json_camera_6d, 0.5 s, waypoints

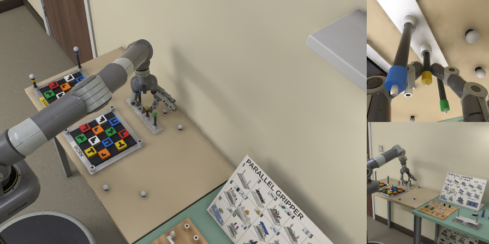R -157 -59 1803, 5 79 61, 99 -12 7, 8, tips 0 -19 176, 30 115 165, 0 13 178, -30 114 166. Base. Camera 1476, 5 -61 -79
{"arm": {"position": [-0.157, -0.059, 1.803], "rotation": [-0.125, -0.605, 0.786, 0.991, -0.119, 0.066], "gripper": 0.008, "thumb": [0.000, -0.019, 0.176], "index": [0.030, 0.115, 0.165], "middle": [0.000, 0.013, 0.178], "ring": [-0.030, 0.114, 0.166]}, "base": [0.000, 0.000, 0.000]}

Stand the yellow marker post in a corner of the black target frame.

{"arm": {"position": [-0.187, -0.092, 1.746], "rotation": [-0.129, -0.606, 0.785, 0.990, -0.119, 0.070], "gripper": 0.000, "thumb": [0.000, -0.017, 0.175], "index": [0.030, 0.116, 0.163], "middle": [0.000, 0.009, 0.177], "ring": [-0.030, 0.111, 0.168]}, "base": [0.000, 0.000, 0.000]}
